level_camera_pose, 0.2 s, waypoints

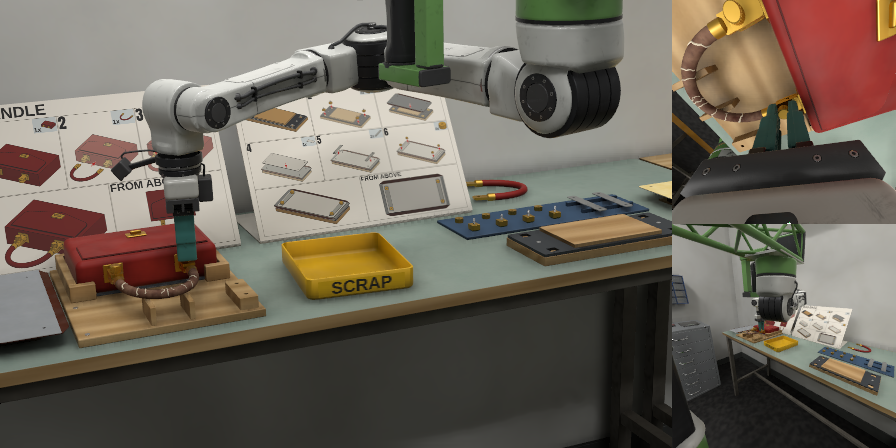R -248 503 1586, 0 100 0, -14 0 99, 14. Base. Camera 563, -1 28 96, 100 4 0
R438626646500600500486500599014 B500500500

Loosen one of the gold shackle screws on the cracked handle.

R438626647500600500450500587024
